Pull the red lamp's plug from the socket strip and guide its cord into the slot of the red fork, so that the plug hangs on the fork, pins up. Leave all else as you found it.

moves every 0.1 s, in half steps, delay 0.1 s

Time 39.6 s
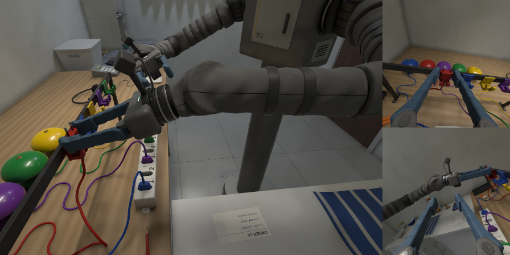C535 R479546371533494406416543468048e474560514 L444556323406533493493500600033e589530325

L500510500
hold
hold
hold
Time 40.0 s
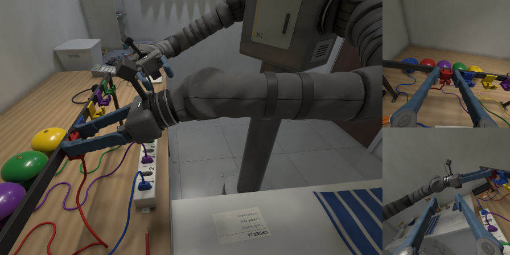C535 R479546371533494406416543468048e474560514 L444557323406533493493500600033e589531325

L500500500500500500523
hold
hold
hold
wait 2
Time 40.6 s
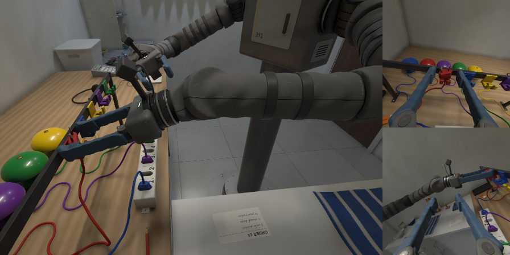C535 R479546371533494406416543468048e474560514 L444557323406533493493500600056e589531325

L506498501
L521494504
L539486506
L557480506
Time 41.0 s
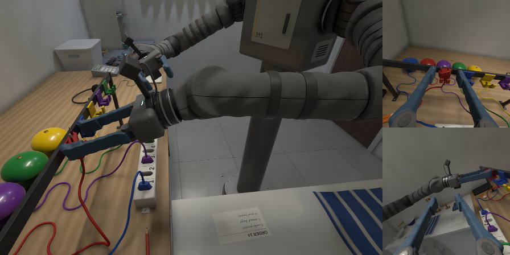C535 R479546371533494406416543468048e474561514 L447556323406533493492499600056e592531324

L570476508500500500534
L576472509
L569474510
L556480508
